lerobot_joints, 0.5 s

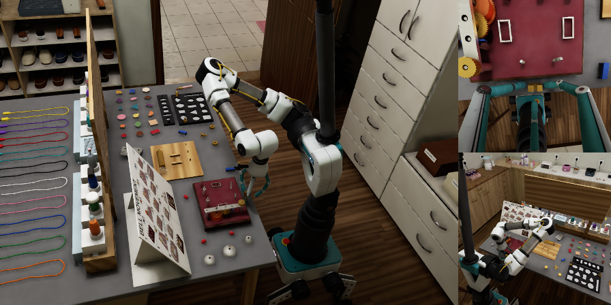R joints 132 24 -102 135 -76 77 50, 327 -31 21, 9 -6 -99, -56 -83 0, 46, tips 0 -30 200, 26 15 199, -26 15 199. Torso joints 167. Base. Camera 758 982 1228, -23 -71 -67, -96 26 6
{"j1.pos": 132.1, "j2.pos": 24.2, "j3.pos": -102.5, "j4.pos": 134.8, "j5.pos": -76.2, "j6.pos": 77.2, "j7.pos": 50.1, "grip.pos": 27, "thumb_x.pos": 0.0, "thumb_y.pos": -29.7, "thumb_z.pos": 199.6, "index_x.pos": 25.6, "index_y.pos": 14.9, "index_z.pos": 199.1, "middle_x.pos": -25.7, "middle_y.pos": 14.5, "middle_z.pos": 199.3, "t1.pos": 167.0, "forward.pos": 0.0, "left.pos": 0.0, "turn_left.pos": 0.0}

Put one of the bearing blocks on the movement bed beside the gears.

{"j1.pos": 132.1, "j2.pos": 24.3, "j3.pos": -102.5, "j4.pos": 134.9, "j5.pos": -76.3, "j6.pos": 77.2, "j7.pos": 50.1, "grip.pos": 12, "thumb_x.pos": 0.0, "thumb_y.pos": -14.0, "thumb_z.pos": 199.8, "index_x.pos": 9.3, "index_y.pos": 5.5, "index_z.pos": 197.9, "middle_x.pos": -25.8, "middle_y.pos": 14.5, "middle_z.pos": 199.2, "t1.pos": 167.1, "forward.pos": 0.1, "left.pos": 0.1, "turn_left.pos": 0.0}
